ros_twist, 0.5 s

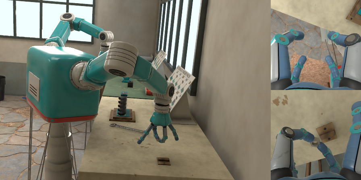R 250 -489 70, 1 -1 -100, -17 -99 1, 13, tips 0 -14 111, 82 0 119, 0 13 111, -87 0 116. L 353 244 210, -1 0 -100, 58 -81 -1, 64, tips 0 39 123, 38 0 123, 0 -39 123, -39 0 123. Base. Camera -468 -1390 549, 53 82 -23, 85 -53 8

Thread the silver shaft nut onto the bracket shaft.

right_twist: {linear: {x: 0.149, y: 0.150, z: 0.092}, angular: {x: 0.00, y: 0.00, z: 1.09}}
right_gripper: {position: 0.000}
right_thumb: {thumb_x: 0.000, thumb_y: 0.000, thumb_z: 0.000}
right_index: {index_x: 0.000, index_y: 0.000, index_z: 0.000}
right_middle: {middle_x: 0.000, middle_y: 0.000, middle_z: 0.000}
right_ring: {ring_x: 0.000, ring_y: 0.000, ring_z: 0.000}
left_twist: {linear: {x: 0.000, y: 0.000, z: 0.000}, angular: {x: 0.00, y: 0.00, z: 0.00}}
left_gripper: {position: 0.064}
left_thumb: {thumb_x: 0.000, thumb_y: 0.000, thumb_z: 0.000}
left_index: {index_x: 0.000, index_y: 0.000, index_z: 0.000}
left_middle: {middle_x: 0.000, middle_y: 0.000, middle_z: 0.000}
left_ring: {ring_x: 0.000, ring_y: 0.000, ring_z: 0.000}
cmd_vel: {linear: {x: 0.000, y: 0.000}, angular: {z: 0.000}}
